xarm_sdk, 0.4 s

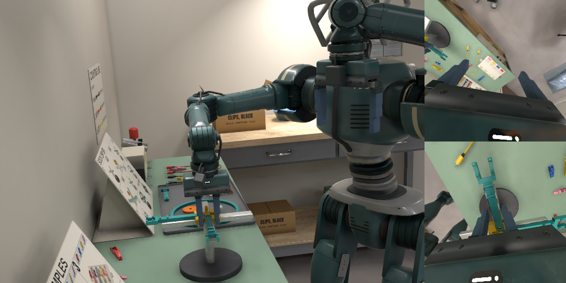R 525 -107 1003, -1 0 -100, 83 -55 0, 29. L 433 238 1272, 0 0 -100, 0 100 0, 110. Base. Camera 1218 805 1476, -60 -76 -23, -77 63 -7
right.set_servo_cartesian([524.7, -106.6, 1003.2, -179.8, 0.2, 56.3])
right.set_gripper_position(222)
left.set_servo_cartesian([433.2, 238.2, 1272.0, -180.0, 0.0, -179.9])
left.set_gripper_position(850)
base.move(0.0, 0.0, 0.0)

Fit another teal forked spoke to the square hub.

right.set_servo_cartesian([501.9, -160.2, 1048.8, -179.9, 0.2, 56.6])
right.set_gripper_position(178)
left.set_servo_cartesian([433.1, 238.2, 1272.0, -180.0, 0.0, -179.9])
